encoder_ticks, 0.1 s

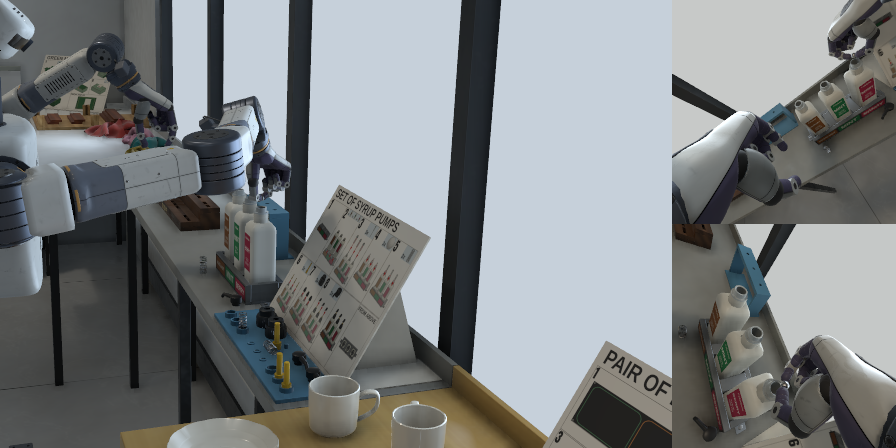R joints 98 -7 -87 61 78 -62 31, 602 208 213, 0 0 -100, 74 67 0, 2, tips 17 33 106, 19 56 108, 7 44 70, -10 40 63, -21 40 57. L joints 116 92 -80 119 90 -88 27, 419 424 313, 0 0 -100, -100 0 0, 23, tips 15 -21 124, 15 -73 126, 6 -43 74, -10 -40 66, -22 -39 59. Torso joints 631. Base. Camera 37 -1600 659, 36 90 -25, 93 -37 4
3161,1967,1053,2747,2937,1337,2398,2,17,33,106,19,56,108,7,44,70,-10,40,63,-21,40,57,3364,3099,1135,3401,3070,1043,2351,23,15,-21,124,15,-73,126,6,-43,74,-10,-40,66,-22,-39,59,631,0,0,2048

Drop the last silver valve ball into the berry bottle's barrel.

3149,1972,1046,2761,2922,1350,2410,0,17,33,106,19,54,107,7,43,71,-10,40,62,-21,40,57,3364,3099,1135,3402,3070,1043,2351,23,15,-21,124,15,-74,125,6,-44,74,-10,-40,66,-21,-39,59,631,0,0,2048
